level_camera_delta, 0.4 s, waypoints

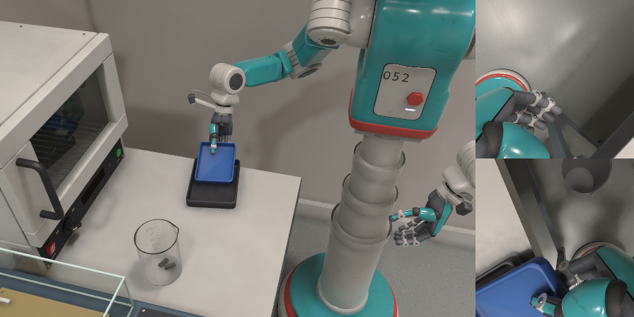R -58 646 737, -10 50 -86, -11 86 51, 1, tips 11 23 82, 15 34 83, 3 33 81, -8 32 80, -18 31 72. L 259 578 466, -93 36 1, -36 -92 18, 39, tips 10 -6 82, 14 -56 83, 3 -56 83, -8 -56 80, -18 -57 72. Camera 671, 0 67 74, 100 1 0

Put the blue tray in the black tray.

R500500500500500500534t499483499i498522499m500517501r500520501l500523500 L500500500500500500501t500501500i500500500m500500500r500500500l500500500
